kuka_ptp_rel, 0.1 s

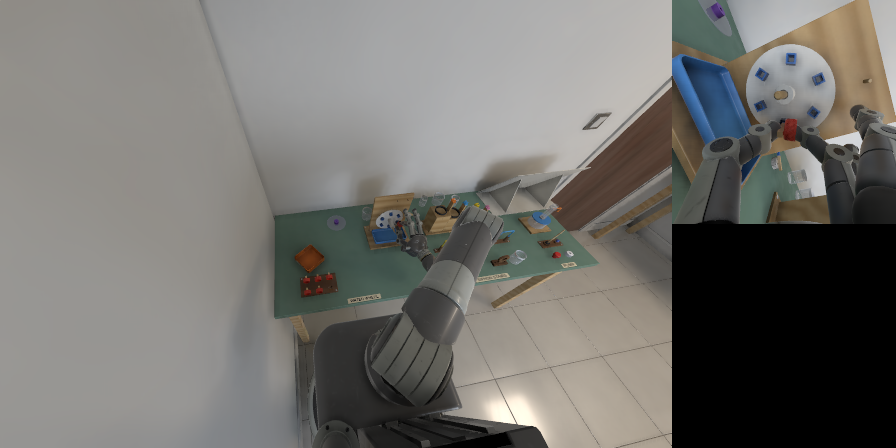R joints 47 86 0 88 -32 -99 61, 647 -274 102, 96 26 -8, 17 -38 91, 3, tips 0 -16 174, 30 95 176, 0 10 176, -30 99 175. Torso joints 915. Base. Camera 15 145 998, 61 -9 -79, -14 -99 0

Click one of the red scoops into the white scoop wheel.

PTP_REL {A1 -0.15, A2 0.05, A3 0.06, A4 -0.25, A5 0.03, A6 0.22, A7 0.04}
GRIP(0.0)
SET_thumb({thumb_x 0.0, thumb_y -2.9, thumb_z 1.9})
SET_middle({middle_x 0.0, middle_y 3.2, middle_z 2.2})
